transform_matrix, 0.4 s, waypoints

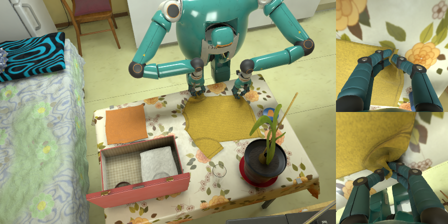R 241 -150 17, 2 0 -100, -43 -90 -1, 0, tips 0 -14 144, 12 -1 145, -12 0 145. L 310 88 18, 2 -1 -100, 0 100 -1, 0, tips 0 7 145, 12 -8 147, -12 -7 147. Base. Camera 1165 -416 1290, -55 6 -84, 18 98 -5
right matrix: 0.904 -0.426 0.016 0.241 -0.426 -0.905 0.000 -0.150 0.014 -0.007 -1.000 0.017; gripper: 0.000; thumb: 0.000 -0.014 0.144; index: 0.012 -0.001 0.145; middle: -0.012 0.000 0.145
left matrix: -1.000 0.001 0.016 0.310 0.001 1.000 -0.009 0.088 -0.016 -0.009 -1.000 0.018; gripper: 0.000; thumb: 0.000 0.007 0.145; index: 0.012 -0.008 0.147; middle: -0.012 -0.007 0.147
base: 0.000 0.000 0.000

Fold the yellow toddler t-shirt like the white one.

right matrix: 0.904 -0.427 0.011 0.241 -0.427 -0.904 -0.007 -0.151 0.013 0.001 -1.000 0.015; thumb: 0.000 0.014 0.128; index: 0.012 -0.021 0.133; middle: -0.012 -0.019 0.133
left matrix: -1.000 -0.001 0.015 0.310 -0.001 1.000 -0.003 0.087 -0.015 -0.003 -1.000 0.015; thumb: 0.000 -0.022 0.126; index: 0.012 0.018 0.133; middle: -0.012 0.017 0.133
